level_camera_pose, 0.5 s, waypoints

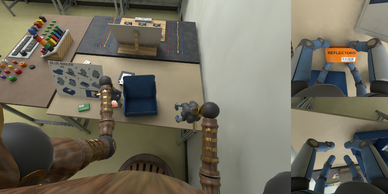R 238 844 363, -23 91 35, -70 -40 59, 48, tips 0 -33 178, 33 0 179, 0 34 179, -34 0 179. L -259 1001 525, 0 100 0, -79 0 61, 83, tips 0 51 179, 51 0 179, 0 -52 179, -52 -1 179. Base. Camera 1020, 0 87 50, 100 0 0
R559711341477591535430460559048t500500500i500500500m500500500r500500500 L435750381500600500421500561083t500500500i500500500m500500500r500500500 B500500500

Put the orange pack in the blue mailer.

R560711341477591535430460559048m501501500r500501500 L435750381500600501420499560058t500488496i484496494m503517495r517506495
